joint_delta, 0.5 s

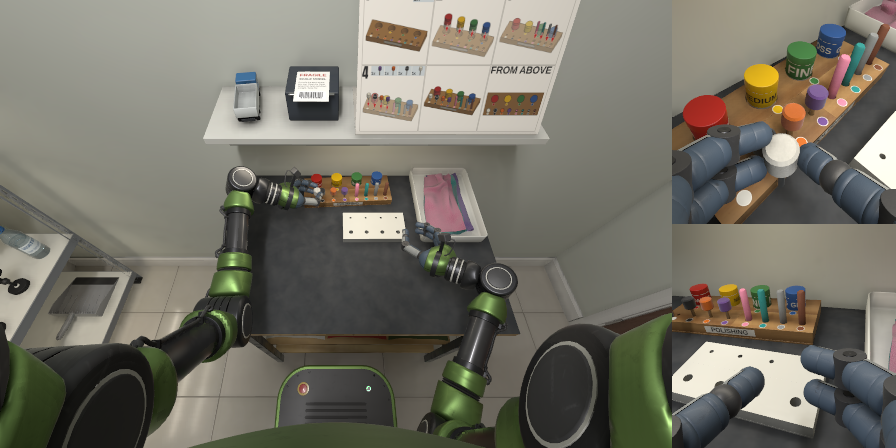R joints 29 -16 117 77 -92 23, 501 -214 126, 89 32 -31, 34 -94 0, 22, tips 0 -21 146, 12 19 147, -12 19 147. L joints 3 20 82 66 -100 31, 660 63 102, 57 -61 -55, -73 -68 0, 15, tips 0 16 145, 12 -16 147, -12 -17 147. Torso joints 595. Base. Head 0 57. Camera 103 0 787, 54 0 -84, 0 -100 0

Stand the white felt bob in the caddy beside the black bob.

R500500501500500500501t500500500i500500500m500500500 L521542418479505431485t500494498i500506498m500506498 B500500500
